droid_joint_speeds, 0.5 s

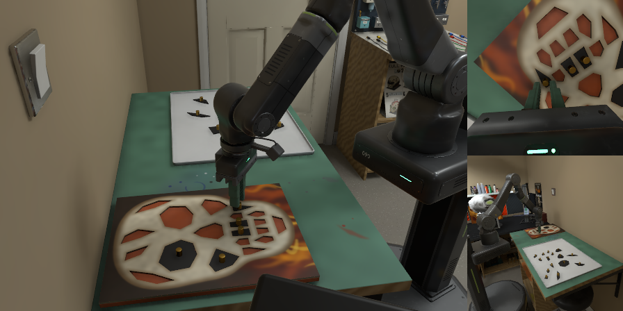R joints 0 52 88 0 41 53, 564 -69 41, 0 0 -100, 81 59 0, 17. Torso joints 465. Base. Camera 911 547 571, -41 -75 -51, -88 48 0

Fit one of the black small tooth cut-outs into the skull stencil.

[0.28, -0.17, 0.17, 0.00, 0.00, -0.05, 0.72, 0.000, 0.000, 0.000, 0.000]
